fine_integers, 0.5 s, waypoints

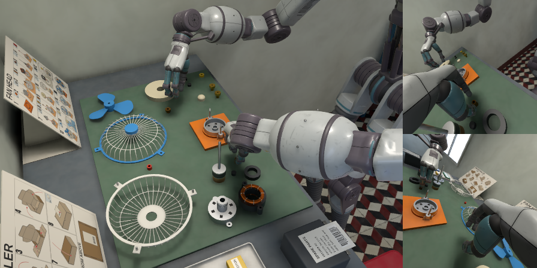R 626 -297 104, 14 15 -98, 71 67 21, 40, tips 21 28 153, 33 88 155, 9 88 155. L 553 39 51, -2 -8 -100, 15 99 -8, 12, tips 21 -35 153, 23 -81 155, 9 -54 93. Base. Camera 943 701 844, -28 -68 -68, -92 40 -2
62611,-29671,10399,12053,28046,2992,4001,2136,2777,15321,3340,8793,15476,895,8842,15460,55308,3942,5142,-2373,-31193,1198,1226,2115,-3496,15321,2307,-8131,15531,854,-5394,9285,0,0,0

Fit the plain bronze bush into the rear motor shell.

62607,-29694,10403,12051,28043,2995,4028,2167,2741,15326,3339,8815,15480,889,8787,15430,55261,3873,3170,-2378,-31229,1188,1257,2099,-3503,15324,2290,-8239,15578,851,-5389,9289,1,6,-3
